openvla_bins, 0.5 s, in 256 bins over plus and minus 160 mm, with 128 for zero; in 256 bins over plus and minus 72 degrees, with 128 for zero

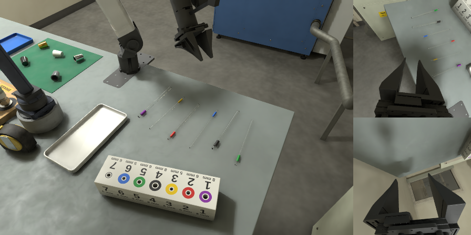R -251 220 305, 65 69 30, 54 -71 46, 75. L 82 -175 695, 32 94 12, -88 34 -34, 31. Camera 474, -2 -70 -72

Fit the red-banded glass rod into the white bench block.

128 128 128 128 128 128 255 119 141 118 158 177 149 89
